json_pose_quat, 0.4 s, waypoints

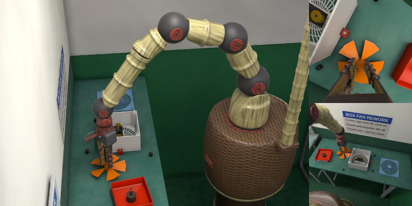R 616 -127 41, 0 1 -100, -31 95 1, 26. Base. Camera 962 1227 1344, -31 -75 -59, -92 38 0
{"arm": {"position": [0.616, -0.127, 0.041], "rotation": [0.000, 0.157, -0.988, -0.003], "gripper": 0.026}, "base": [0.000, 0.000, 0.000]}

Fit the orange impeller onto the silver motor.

{"arm": {"position": [0.608, -0.140, 0.142], "gripper": 0.017}}
